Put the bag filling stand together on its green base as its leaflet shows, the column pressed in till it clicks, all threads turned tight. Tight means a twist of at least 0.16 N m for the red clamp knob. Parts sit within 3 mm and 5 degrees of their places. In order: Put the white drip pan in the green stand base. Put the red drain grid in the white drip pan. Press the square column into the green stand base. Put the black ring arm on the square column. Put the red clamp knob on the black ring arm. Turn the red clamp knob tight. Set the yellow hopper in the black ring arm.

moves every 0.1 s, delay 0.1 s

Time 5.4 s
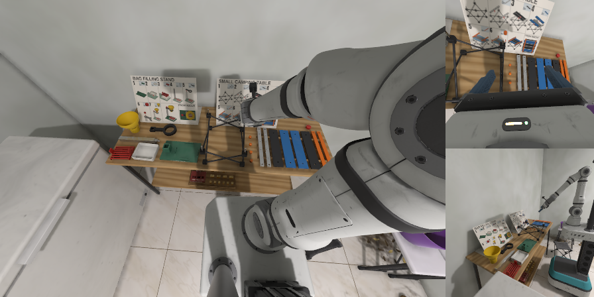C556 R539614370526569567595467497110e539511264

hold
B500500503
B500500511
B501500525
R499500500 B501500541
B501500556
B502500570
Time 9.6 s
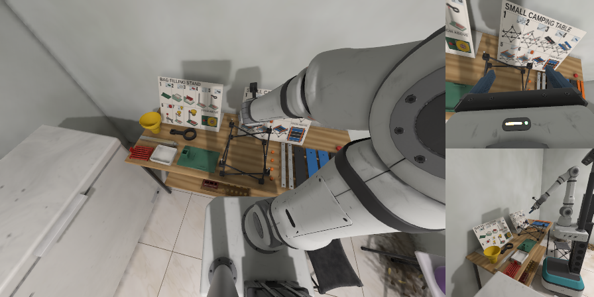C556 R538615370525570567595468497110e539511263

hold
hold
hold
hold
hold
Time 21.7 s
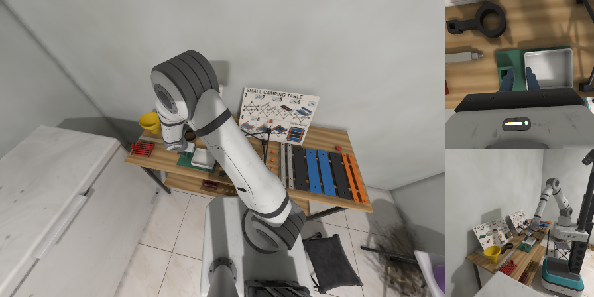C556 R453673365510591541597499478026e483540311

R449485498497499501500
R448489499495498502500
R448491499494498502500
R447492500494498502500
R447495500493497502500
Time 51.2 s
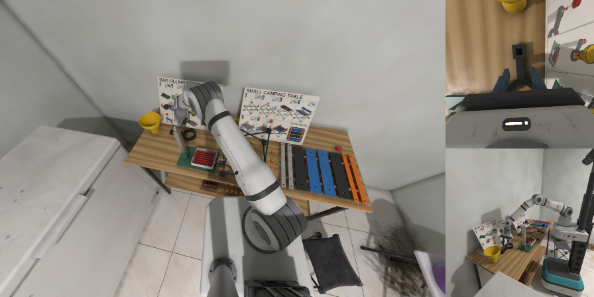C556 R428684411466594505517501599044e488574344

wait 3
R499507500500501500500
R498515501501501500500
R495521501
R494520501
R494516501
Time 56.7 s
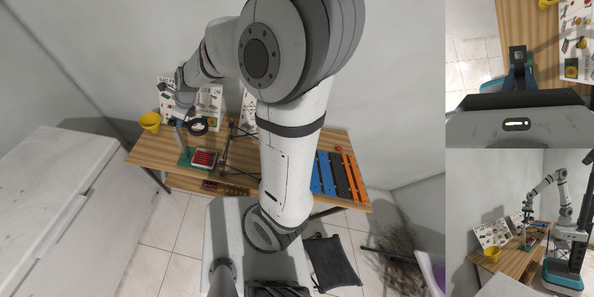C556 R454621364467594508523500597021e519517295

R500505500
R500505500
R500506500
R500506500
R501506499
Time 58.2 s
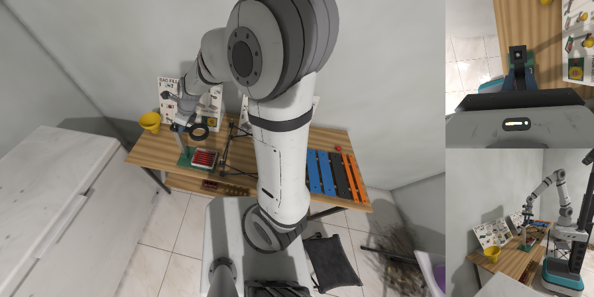C556 R454630364467594508523500597021e516519299

R500506500
R500506500
R500506500
R500504500
R501503499
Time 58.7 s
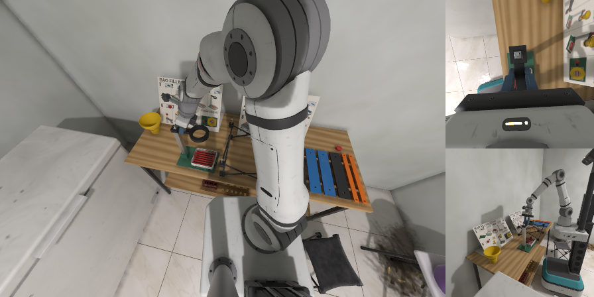C556 R454633364466594508522500597021e515520300

hold
hold
R500500500500500500500
hold
hold
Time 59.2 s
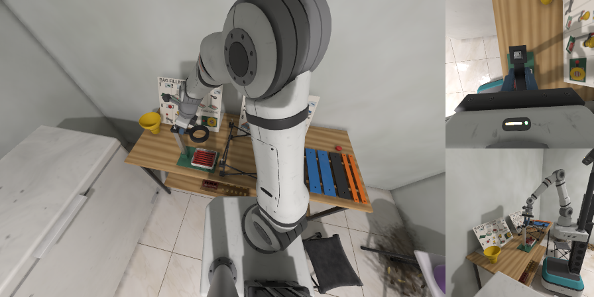C556 R454633364465593508523500597021e515519300

hold
R500500500500500500516
hold
hold
hold
hold
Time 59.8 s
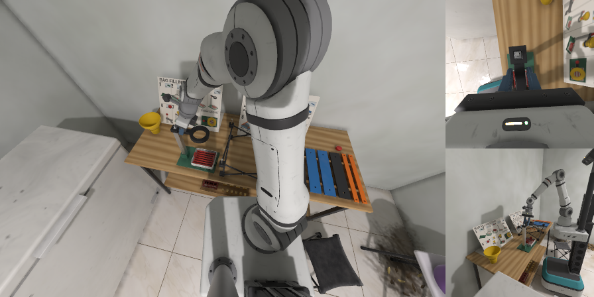C556 R454633364465593508523500597034e515519300

hold
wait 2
R505488499500500498500
R511478498500499498517
R515477498
R520485499500498500500
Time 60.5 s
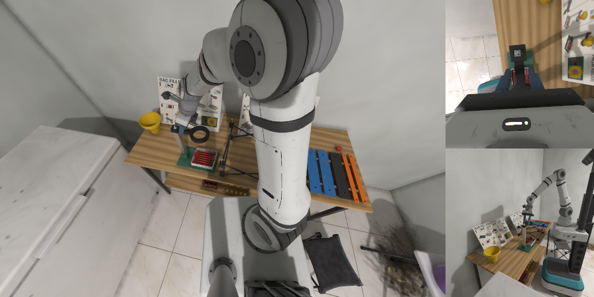C556 R456629364467594508522499598037e518518297

R532491501500495499500
R547494502500493498500
R556497502501492497500
R558501503501492497500
R558504503501491497500
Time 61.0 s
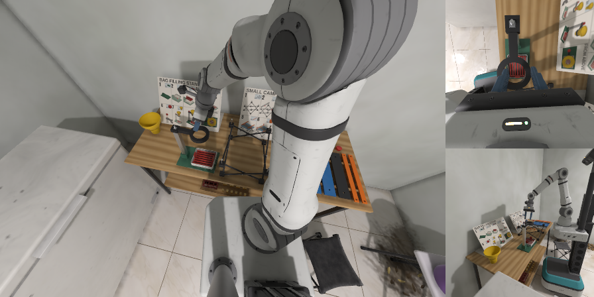C556 R475624364468595506513498599052e526515292

R558505504501490497500
R558506504501490497500
R558508504501490497500
R558510504501490497500
R558511504501490496500
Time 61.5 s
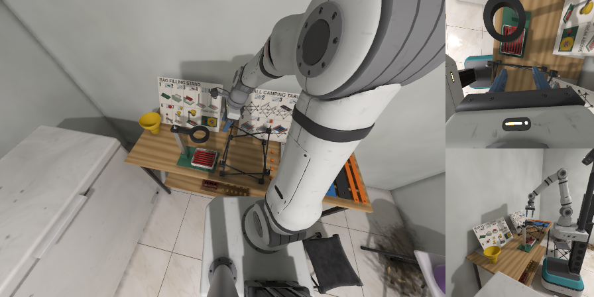C556 R506626366471596502496496600054e535514291

R558512505501490496500
R558513505501490496500
R558513505502489496500
R557514505502489496500
R557515505501489497500
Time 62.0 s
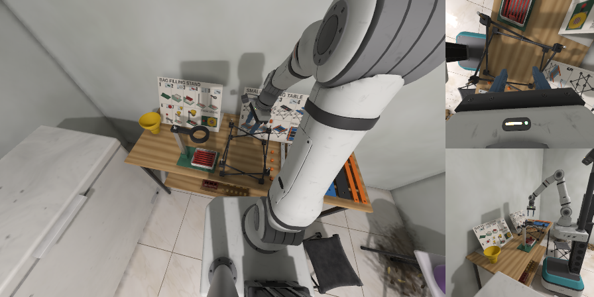C556 R536632368476597500477495597054e542516297

R557516505501489496500
R557517506501489496500
R556516505501489496500
R557517505501489496500
R557517505502489496500
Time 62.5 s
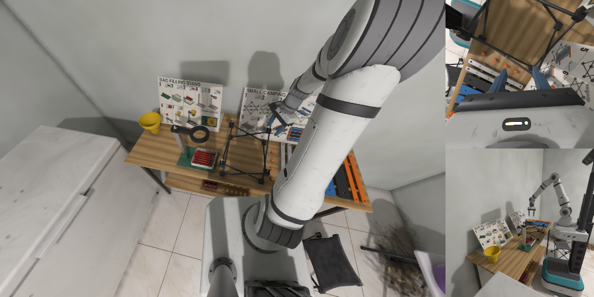C556 R565640371481598497458494591054e553520307

R557517505502489496500
R557516505501489496500
R557517506501489497500
R556517506502489497500
R557517505502489496500
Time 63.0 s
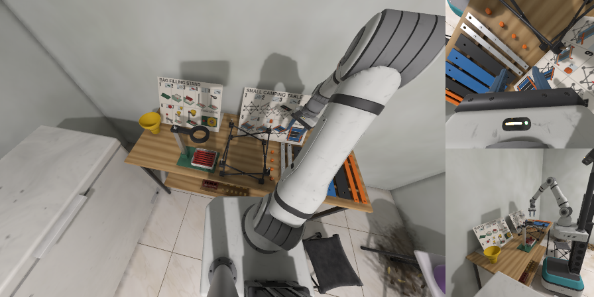C556 R594649373486599496441495580054e567528316

R556517505501489496500
R556518505501489496500
R557518506501489496500
R557517505502490497500
R556517506502490497500
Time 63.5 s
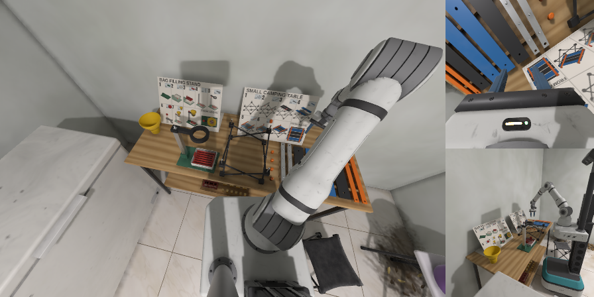C556 R624657375492600496426497567054e583540322

R556518505501490496500
R556519505501490496500
R556520506501491497500
R556520506501491497500
R555521506502491497500
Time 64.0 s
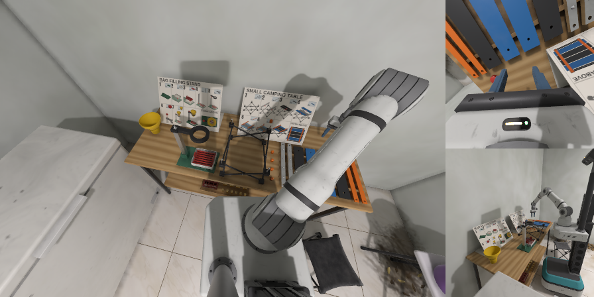C556 R653667378497600497415499553054e599557326

R552523505502492497500
R544523504501493497500
R534522504501495498500
R520516503501497499500
R510510501
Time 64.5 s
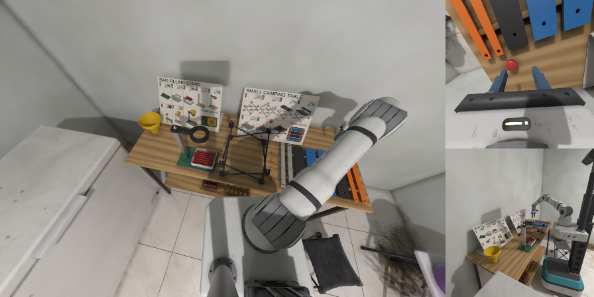C556 R677678380500600499409501541054e612579327

R504504501
R501502501500500499500
hold
hold
hold
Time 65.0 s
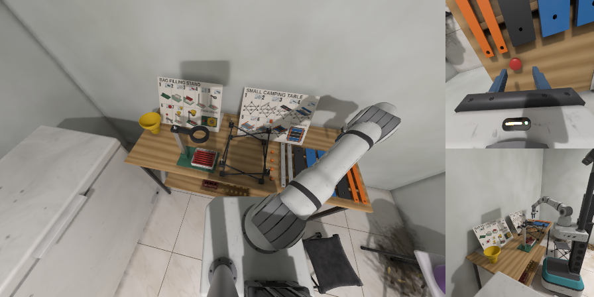C556 R680681380501600499408501540054e613584328

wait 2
R504502499
R508505498
R509509498
R507513498
R505518498
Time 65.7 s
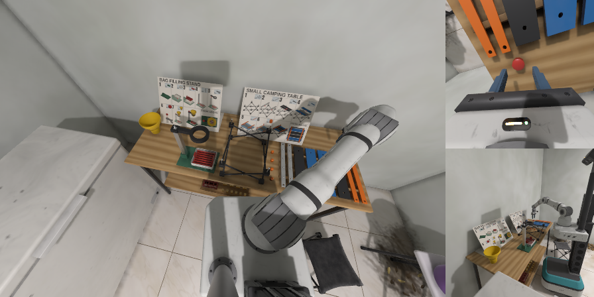C556 R682683380501600499408501540054e615587328

R504522499
R502519500
R501513500
R500506499
hold
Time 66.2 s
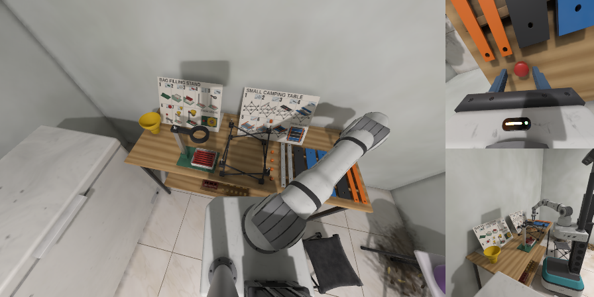C556 R684692380501600499408501540054e616595328

hold
R500499500500500500460
R500500500500500500460
R500500500500500500460
R500500500500500500460
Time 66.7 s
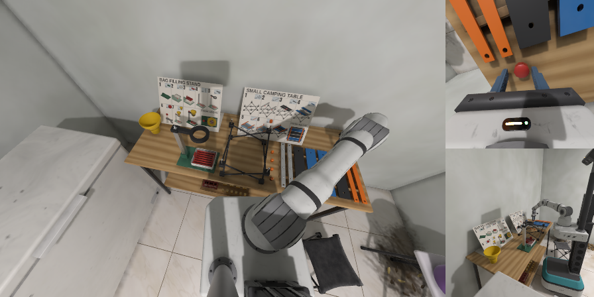C556 R684692380501600500408501540045e616595328

R500499500500500500460
hold
hold
R500500500
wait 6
R500488500
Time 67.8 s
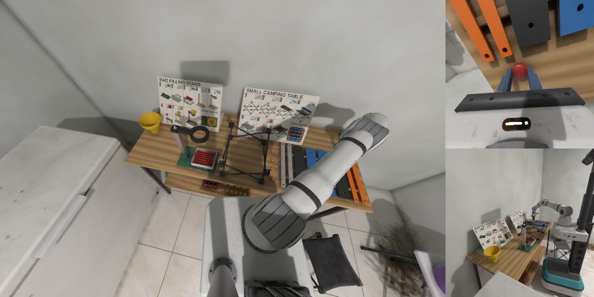C556 R684692380501600499408501540032e616595328

R498476500
R489465501500499500500
R479462501500498500500
R467463501500496500500
R457468500500495500500
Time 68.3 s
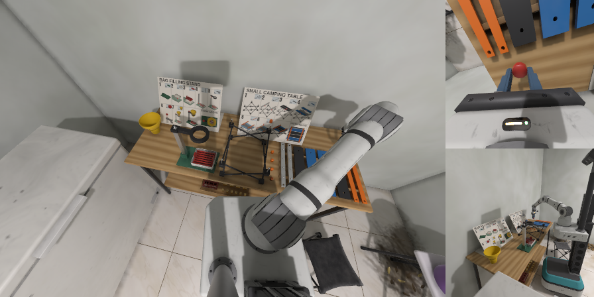C556 R678678380502600500408502538032e613582327

R451473498499495501500
R448476497499495501500
R448478496500495501500
R447479496500494500500
R447480496499494501500
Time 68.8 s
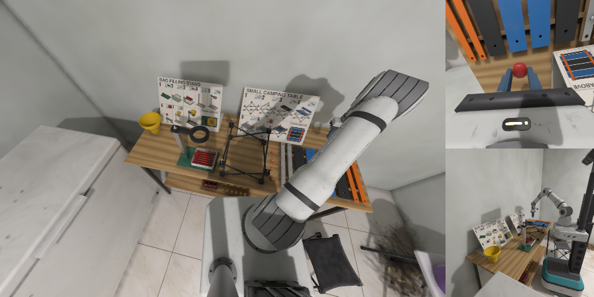C556 R652665379502600500404502529032e598556325

R447480496499494501500
R447481496500494501500
R446481495500494500500
R446481496500493500500
R447481496499492501500
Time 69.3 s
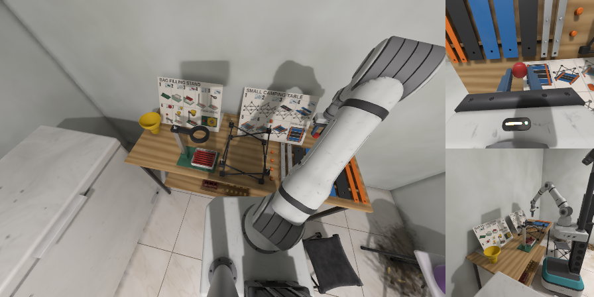C556 R624655376502600500402502518032e581538321

R447482496499492501500
R447482496500492501500
R446482496500492501500
R446483496500491501500
R446483496499490501500
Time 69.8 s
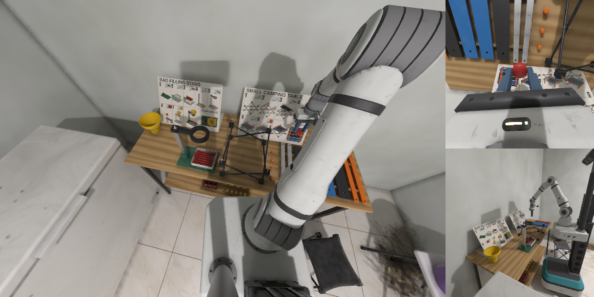C556 R596645374502600500400502504032e564526313

R446483496499490501500
R446483496500489500500
R446484496500488500500
R446484497500488501500
R445485498500488501500
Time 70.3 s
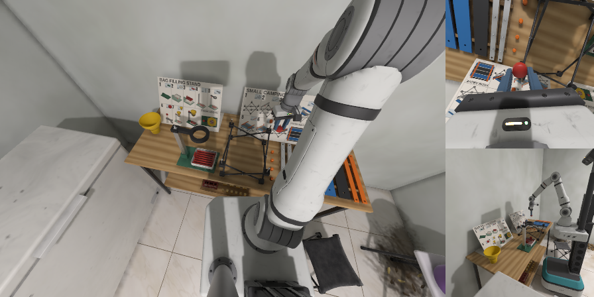C556 R568637372502600500401502483032e550519304

R445485497499487501500
R445485497499487501500
R445485498500487501500
R445486497500486501500
R444486497500486501500
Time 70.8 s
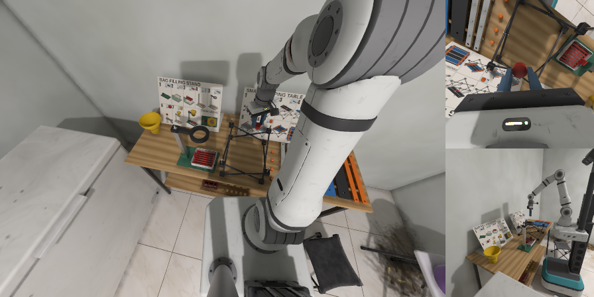C556 R539629370502600500408502461032e539515296

R444487498499486501500
R444487499499486501500
R444487499499487501500
R444488498500487501500
R444488498500487501500
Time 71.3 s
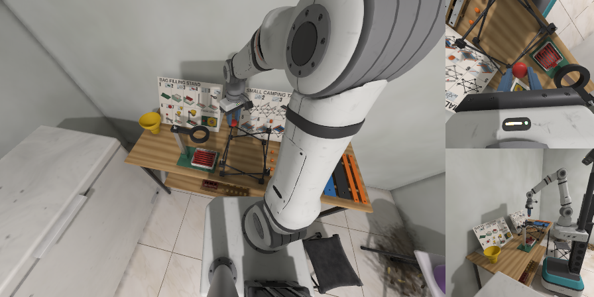C556 R510622368502600499420501440032e532515293

R444488499500487501500
R444489499500488501500
R443490499499488501500
R443490499499489500500
R443491498500489500500
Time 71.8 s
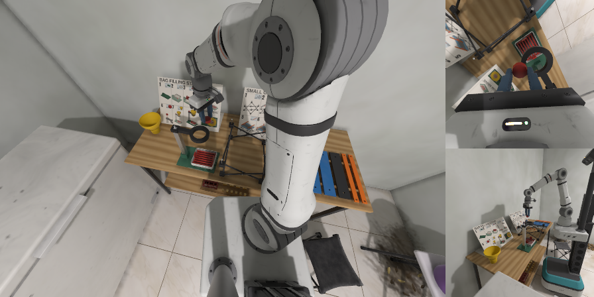C556 R481617367502600499436501423032e523516295

R443492498500490501500
R444494498500490501500
R446497498500491501500
R457502498500493501500
R470504499500496501500
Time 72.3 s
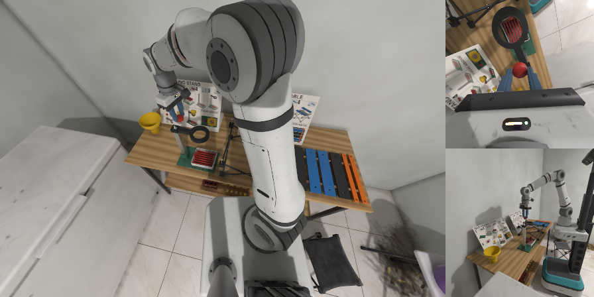C556 R452614366502600500450501413032e510521300

R484505500500498500500
R492504500500499500500
hold
R500500500
R500500500
hold
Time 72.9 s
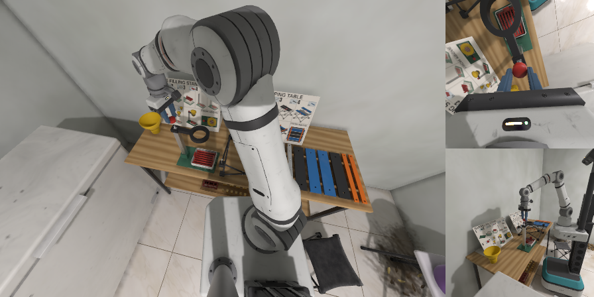C556 R445616366502600500453501412032e504524303

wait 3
R500499500500478500500
R500499500499456500500
R500500500499446500500
R500500500499446500500
R500500500500445501500
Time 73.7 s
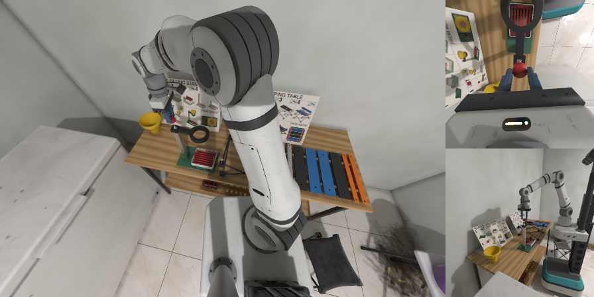C556 R445616366502600499501499400032e504524303

R500499500500445501500
R501500500500446500500
R500500500499446500500
R500500499499445500500
R500499500500445500500
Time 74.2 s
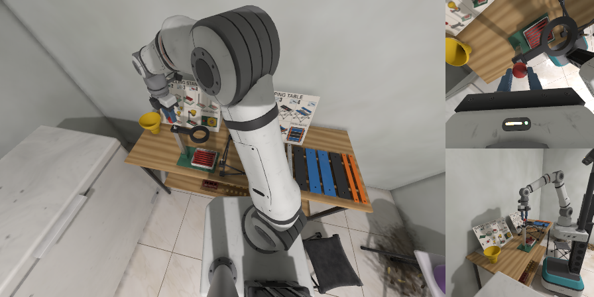C556 R445616366502600500584498446032e504524303

R500499500500446501500
R500500500499448500500
R500500500499459500500
R500500500500473500500
R500499500500485501500
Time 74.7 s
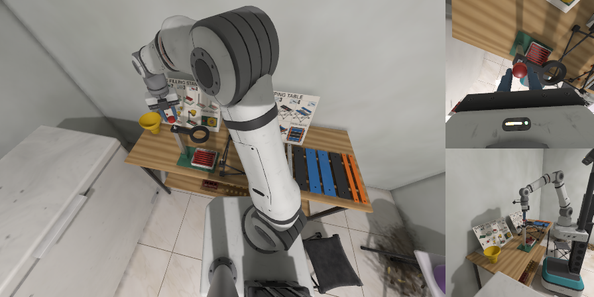C556 R445616366502600499594499535032e504524303

R500500500500493500500
R500500500500497500500
hold
hold
hold
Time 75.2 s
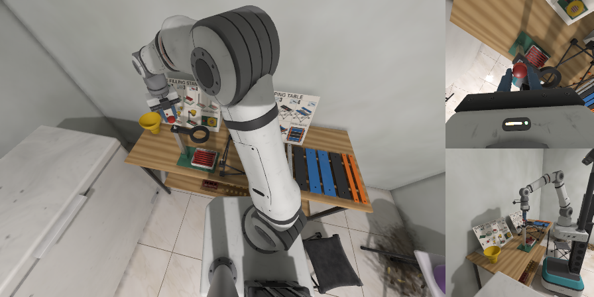C556 R445616366501600500588499548032e504524303

hold
R501501500
R501503499500500501500
R501505499
R501506499
R500506500
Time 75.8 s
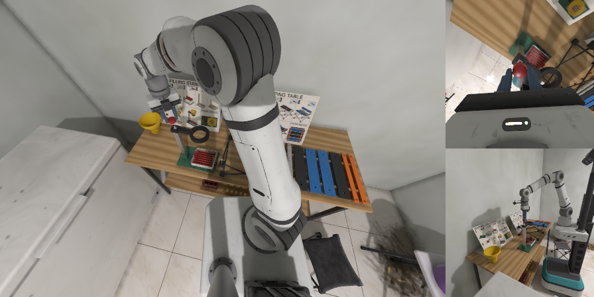C556 R446617366500600500588500548032e504524303

R500505500
R500505500
R500506500
R500506500
R500506500
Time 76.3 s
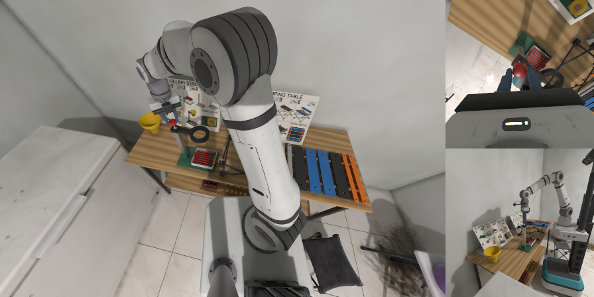C556 R446620366500600500588500548032e504525303

R500505499
R500505499
R500506500
R500506500
R500506500
